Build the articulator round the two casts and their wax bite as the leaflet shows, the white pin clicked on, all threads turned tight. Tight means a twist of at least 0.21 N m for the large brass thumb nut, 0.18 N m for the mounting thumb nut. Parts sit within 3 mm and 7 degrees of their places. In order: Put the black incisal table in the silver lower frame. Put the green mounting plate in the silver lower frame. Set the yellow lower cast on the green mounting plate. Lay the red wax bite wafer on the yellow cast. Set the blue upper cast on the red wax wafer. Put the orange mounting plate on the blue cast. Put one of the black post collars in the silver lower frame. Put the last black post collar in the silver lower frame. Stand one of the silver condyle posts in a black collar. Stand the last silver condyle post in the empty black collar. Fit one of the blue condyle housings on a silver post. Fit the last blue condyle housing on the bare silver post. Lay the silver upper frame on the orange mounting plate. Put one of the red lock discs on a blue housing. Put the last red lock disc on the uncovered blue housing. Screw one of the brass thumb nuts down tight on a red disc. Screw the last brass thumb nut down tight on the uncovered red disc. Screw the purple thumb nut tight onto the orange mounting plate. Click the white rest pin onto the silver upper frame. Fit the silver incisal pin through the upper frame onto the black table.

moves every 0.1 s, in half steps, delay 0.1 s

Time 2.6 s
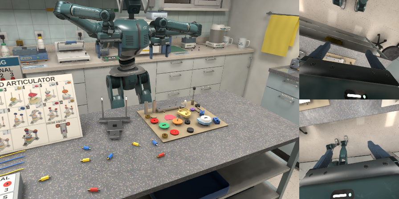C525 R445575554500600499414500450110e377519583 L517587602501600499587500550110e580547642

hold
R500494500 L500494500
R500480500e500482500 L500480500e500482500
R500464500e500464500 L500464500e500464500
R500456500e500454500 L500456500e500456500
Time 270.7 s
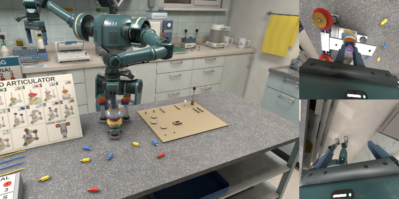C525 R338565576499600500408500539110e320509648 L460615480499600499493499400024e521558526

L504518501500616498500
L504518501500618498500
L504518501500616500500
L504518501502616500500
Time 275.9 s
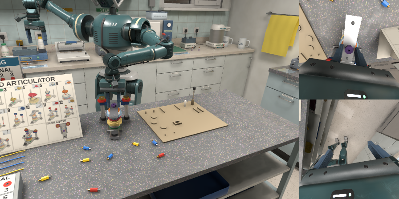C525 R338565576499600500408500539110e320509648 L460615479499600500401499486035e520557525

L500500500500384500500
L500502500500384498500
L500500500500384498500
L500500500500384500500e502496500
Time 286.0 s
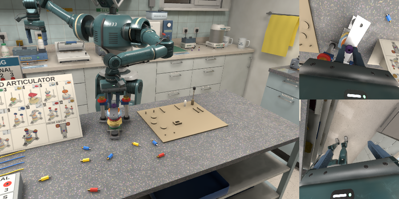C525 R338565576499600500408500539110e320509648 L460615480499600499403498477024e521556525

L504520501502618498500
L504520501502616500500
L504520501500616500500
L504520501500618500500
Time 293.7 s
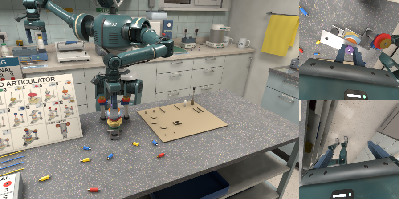C525 R337565576499600500408500539110e320509648 L460615479499600499476501597024e521555525

L506520501500614498500
L506520501502614498500
L506520501500610498500
L506520501500592498500
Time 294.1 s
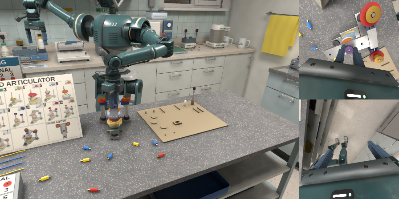C525 R337565576499600500408500539110e320509648 L460616479499600499554501584024e521555525

L506520501500572498500
L504520501500562498500
L504520501500556498500
L506520501502538498500
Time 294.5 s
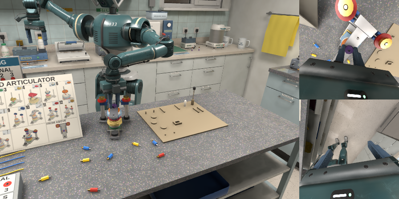C525 R338565576499600500408500539110e320509648 L460616480499600499589502546024e521555525

hold
hold
hold
L502510500
L500502500
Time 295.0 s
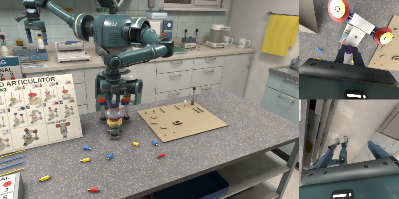C525 R337565576499600500408500539110e320509648 L460616480499600499593502537024e521555525

hold
L500502500500502500512
hold
hold
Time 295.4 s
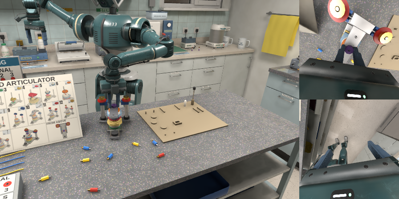C525 R338565576499600500408500539110e320509648 L460616480499600499593501536030e521555525

hold
hold
hold
L502464500500498500500e500480498
L504432503e508466501
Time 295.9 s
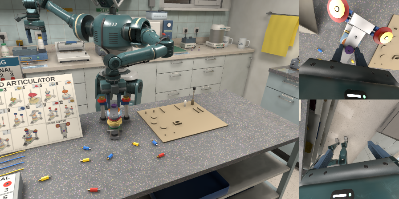C525 R338565576499600500408499539110e320509648 L460615480499600500593501536036e521555525

L517430511500492500500
L535454524502482498484
L563478540500468500500
L586502558500458500500
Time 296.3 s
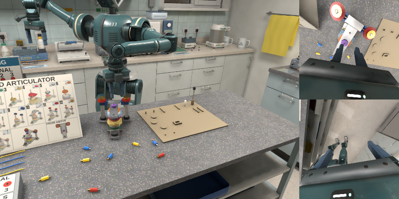C525 R337565576499600500408500539110e320509648 L465603483499600500590501545030e525550527

L602516571502450500500
L609520578502446498500
L613522580502444498500
L615522579500444498500
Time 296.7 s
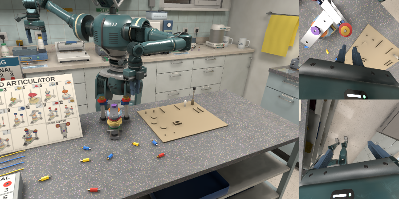C525 R338565576499600500408500539110e320509648 L487606498500600500567501574020e545550541

L615522579500444498500
L613520578502444500500
L613522580502444500500
L613522580500444498500e542490630
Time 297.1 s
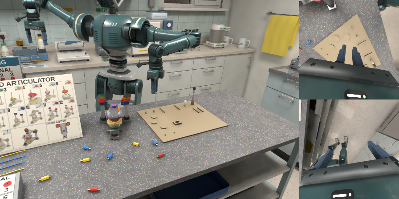C525 R338565576499600500408500539110e320509648 L511611514499600500532500595020e562549565

L613520578500444498500
L613520578500444498500
L613522578502446498500e503488622
L608522574500448498500
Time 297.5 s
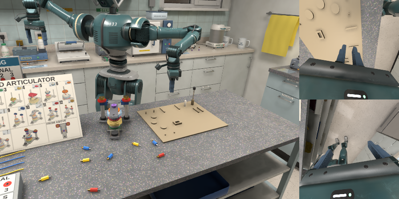C525 R338565576499600500408500539110e320509648 L536615531500600500491500600020e569546594

L593526563500454498500
L577532554500462498500
L551550536500476500500e493506531
L529564521500486500500
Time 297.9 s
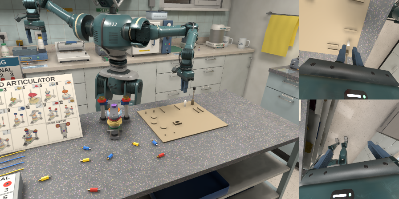C525 R338565576499600500408500539110e320509648 L554622543500600500461500592020e567543613

L513560508
L504544503
L500522500
hold
